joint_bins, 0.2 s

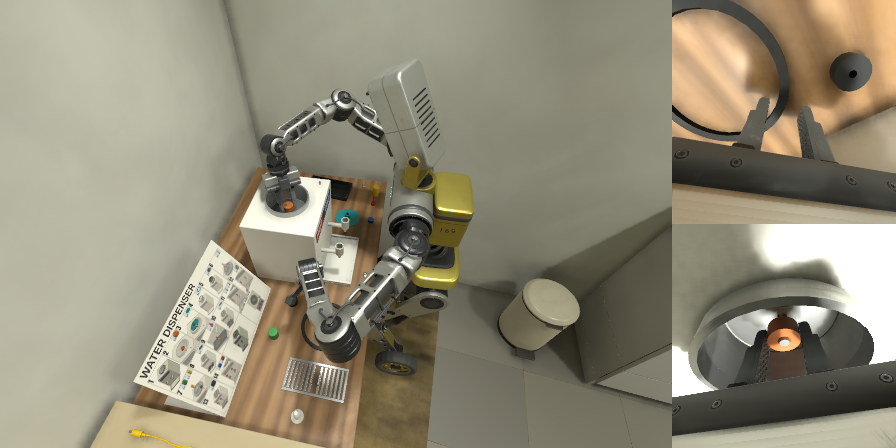R joints 117 9 -108 74 -44 78 -67, 445 40 281, -17 25 -95, -83 -56 0, 33. L joints 96 65 -122 127 -105 67 -71, 325 256 43, 0 0 -100, 70 -71 0, 33. Torso joints 352. Base. Camera 138 751 1066, 13 -64 -76, -98 -18 -1

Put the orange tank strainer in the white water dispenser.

126 128 127 129 127 126 128 53 128 128 128 128 128 128 128 76 128 128 128 128
